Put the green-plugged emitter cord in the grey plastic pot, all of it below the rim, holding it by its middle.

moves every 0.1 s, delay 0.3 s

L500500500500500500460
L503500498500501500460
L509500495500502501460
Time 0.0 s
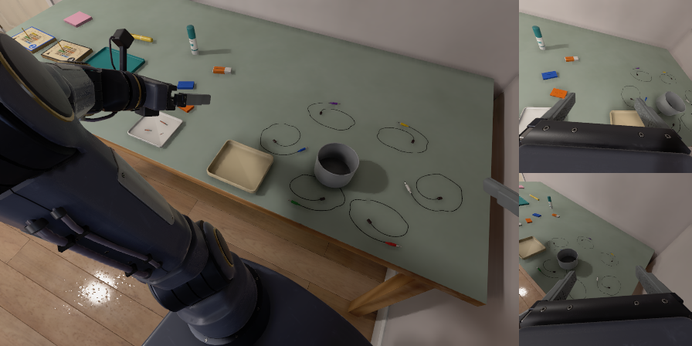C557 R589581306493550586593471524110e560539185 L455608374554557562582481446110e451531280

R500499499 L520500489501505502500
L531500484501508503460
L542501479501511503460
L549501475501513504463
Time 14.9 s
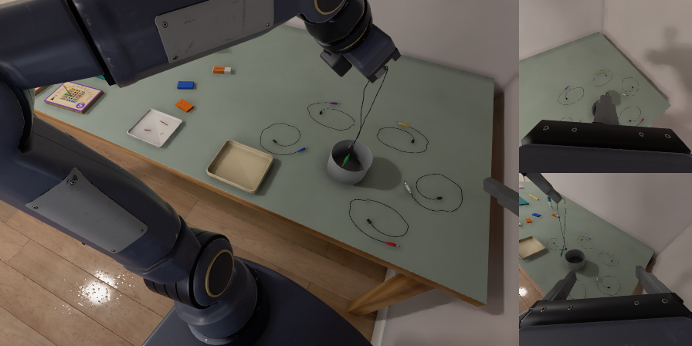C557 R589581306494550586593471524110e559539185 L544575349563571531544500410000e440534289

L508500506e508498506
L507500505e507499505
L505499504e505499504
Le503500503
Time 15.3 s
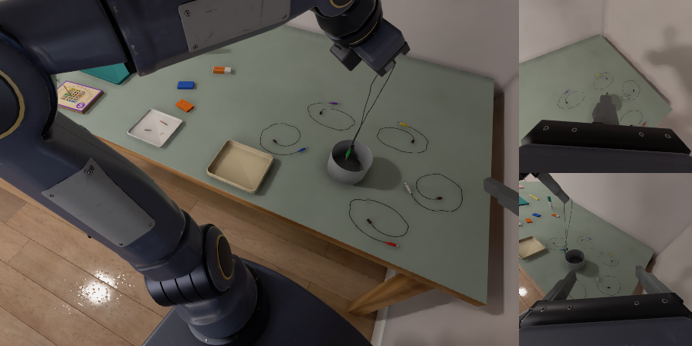C557 R589581306494550586593471524110e560539185 L548575353563571532544500410000e444533292

hold
hold
hold
hold
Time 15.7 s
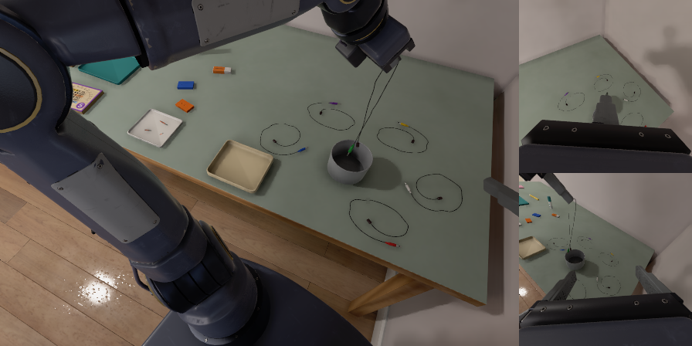C557 R589581306493550586593471524110e560538185 L550575354563571532544500410000e446533294

hold
hold
hold
hold
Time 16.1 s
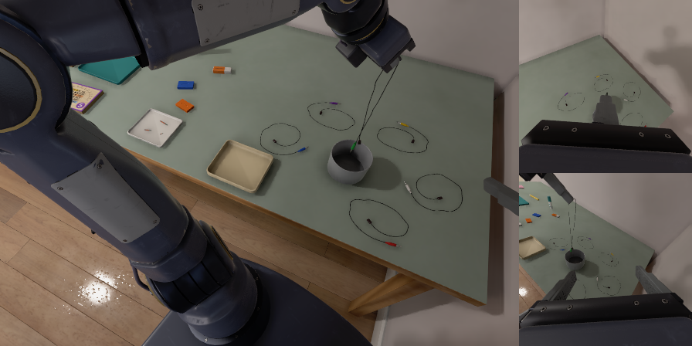C557 R589581306493550586593471524110e560539185 L550575354563571532544500410000e446533294

hold
hold
hold
hold
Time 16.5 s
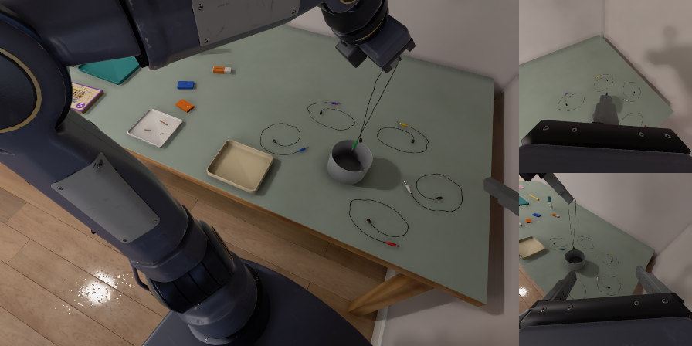C557 R589581306493550586593471524110e560539185 L550575354563571532544500410000e446533294

hold
hold
hold
hold
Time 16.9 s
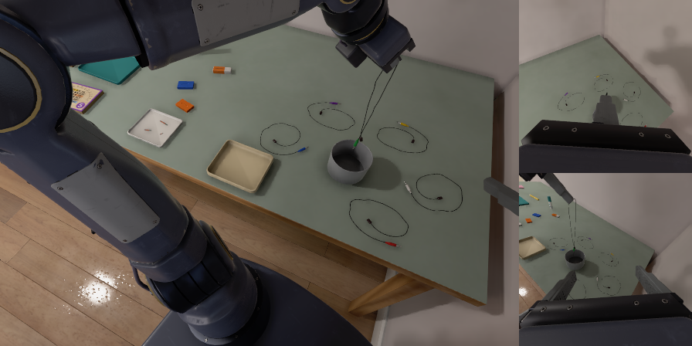C557 R589581306493550586593471524110e560539185 L550575354563571532544500410000e446533294

hold
hold
hold
hold
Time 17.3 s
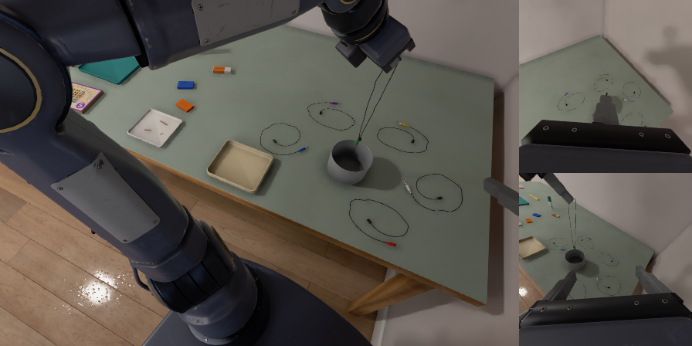C557 R589581306493550586593471524110e560539185 L550575354563571532544500410000e446533294

hold
hold
hold
hold
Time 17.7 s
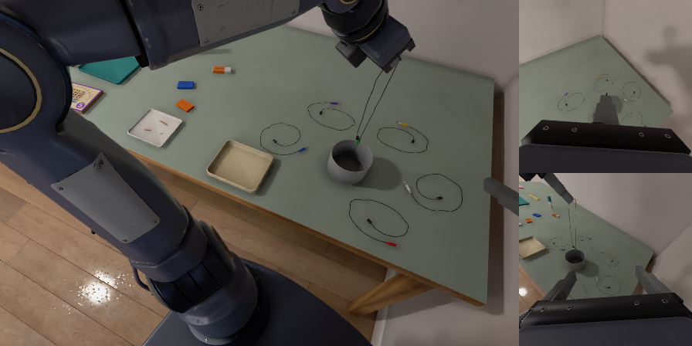C557 R589581306493550586593471524110e560539185 L550575354563571532544500410000e446533294

hold
hold
hold
L499503500499500501500
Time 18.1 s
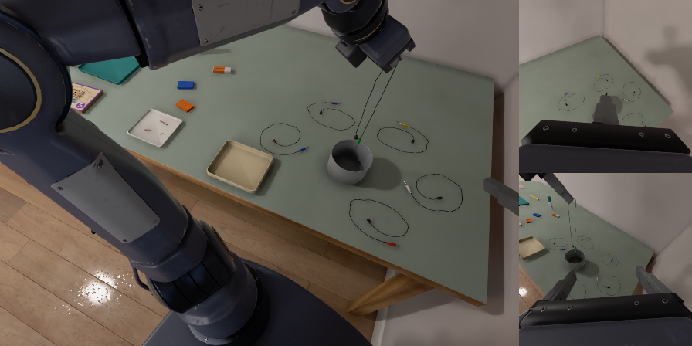C557 R589581306493550586593471524110e560539185 L550575354563571532544500410000e446533294

L499508502498500504500
L500516506497500507500
L501524510495500510500
L500531511494500512500
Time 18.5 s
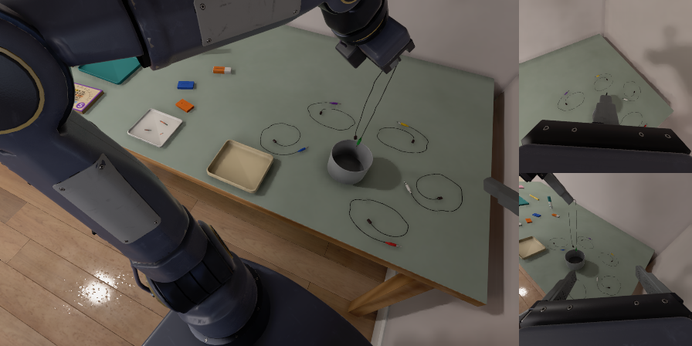C557 R589581306493550586593471524110e560539185 L550576354562572531544500410000e447533294

L500536508494500512500
L500535497495500509500
L500531485497500505500
L500524474499500502500e504499485
